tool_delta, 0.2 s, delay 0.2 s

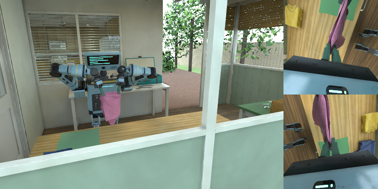R -338 420 1544, 34 92 -19, 33 -30 -89, 8. L -212 415 1585, -14 92 -37, -33 31 89, 7. Base. Camera 1547, 0 26 96, 100 2 0

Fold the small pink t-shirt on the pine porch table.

R499501500500500500501 L500498501500500500500 B410511500
